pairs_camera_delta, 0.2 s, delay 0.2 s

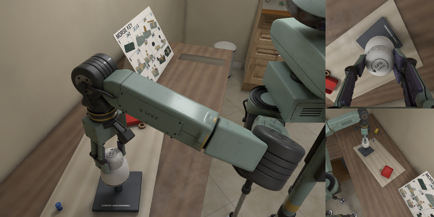R -131 126 624, -1 77 64, -64 48 -59, 53. Base. Camera 664, 0 -77 -63

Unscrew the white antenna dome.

position x=+0 y=+1 z=-1 rotation rx=+0.0 ry=+3.0 rz=+2.5 grip=+10
